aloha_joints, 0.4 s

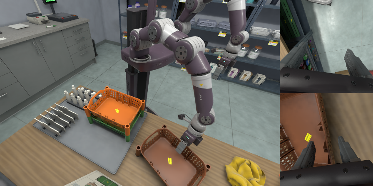R joints 6 61 26 62 -31 34 23, 527 -306 60, -1 -29 -96, 5 96 -29, 56. L joints -5 21 19 107 0 34 5, 425 158 252, 0 0 -100, 0 100 0, 94. Torso joints 832. Base. Camera 567 -671 680, -52 51 -68, 67 74 5
[-0.083, 0.368, 0.323, 1.866, -0.002, 0.585, 0.085, 1.00, 0.111, 1.059, 0.450, 1.083, -0.541, 0.596, 0.397, 0.60, 0.832, 0.000, 0.000, 0.000]

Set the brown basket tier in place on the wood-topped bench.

[-0.083, 0.368, 0.323, 1.865, -0.002, 0.586, 0.085, 1.00, 0.113, 1.053, 0.461, 1.087, -0.556, 0.580, 0.413, 0.17, 0.832, 0.000, 0.000, 0.000]
